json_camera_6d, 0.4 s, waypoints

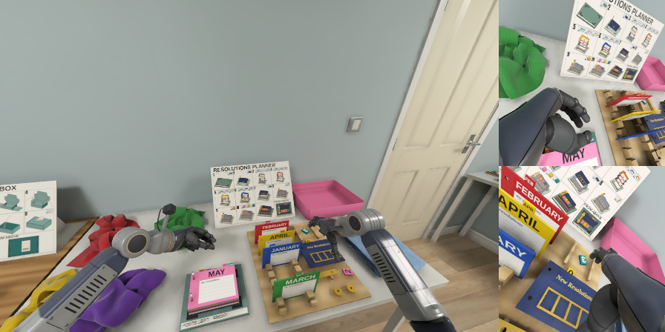R 285 300 648, 0 91 41, -21 -40 89, 96, tips 15 -36 106, 21 130 107, 4 130 108, -12 131 105, -30 123 86. L -132 267 569, 85 49 19, 18 8 -98, 11, tips 15 -34 124, 24 -60 125, 6 -60 125, -10 -40 66, -21 -39 59. Base. Head -12 24. Camera 615, 0 -91 -41
{"right": {"position": [0.285, 0.300, 0.648], "rotation": [-0.978, 0.083, -0.191, -0.208, -0.400, 0.893], "gripper": 0.096, "thumb": [0.015, -0.036, 0.106], "index": [0.021, 0.130, 0.107], "middle": [0.004, 0.130, 0.108], "ring": [-0.012, 0.131, 0.105], "little": [-0.030, 0.123, 0.086]}, "left": {"position": [-0.132, 0.267, 0.569], "rotation": [0.493, -0.870, 0.015, 0.177, 0.084, -0.981], "gripper": 0.011, "thumb": [0.015, -0.034, 0.124], "index": [0.024, -0.060, 0.125], "middle": [0.006, -0.060, 0.125], "ring": [-0.010, -0.040, 0.066], "little": [-0.021, -0.039, 0.059]}, "base": [0.000, 0.000, 0.000], "head": [-0.210, 0.420]}

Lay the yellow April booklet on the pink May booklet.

{"right": {"position": [0.286, 0.300, 0.649], "rotation": [-0.978, 0.082, -0.191, -0.208, -0.400, 0.893], "gripper": 0.096, "thumb": [0.015, -0.037, 0.106], "index": [0.021, 0.130, 0.107], "middle": [0.004, 0.130, 0.108], "ring": [-0.012, 0.131, 0.105], "little": [-0.030, 0.125, 0.083]}, "left": {"position": [0.010, 0.298, 0.640], "rotation": [0.547, -0.804, -0.232, 0.214, 0.403, -0.890], "gripper": 0.011, "thumb": [0.014, -0.034, 0.124], "index": [0.024, -0.059, 0.125], "middle": [0.006, -0.059, 0.125], "ring": [-0.010, -0.040, 0.065], "little": [-0.021, -0.039, 0.059]}, "base": [0.000, 0.000, 0.000], "head": [-0.210, 0.418]}
